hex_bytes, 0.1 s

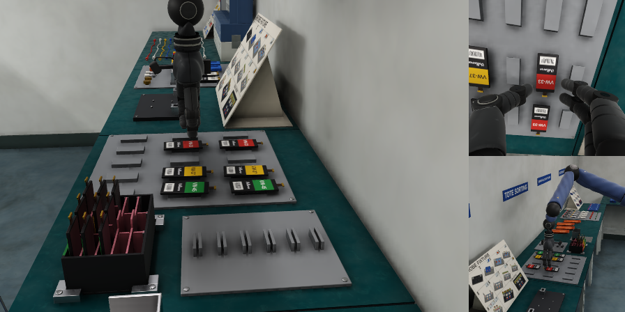R -102 354 1028, 0 100 3, -16 -3 99, 51, tips 0 -38 177, 15 36 178, -15 36 178. Camera 416, 0 39 92, 100 0 0

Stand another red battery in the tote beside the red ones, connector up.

8047F88727FF80081CA9A800800800800800800800800800
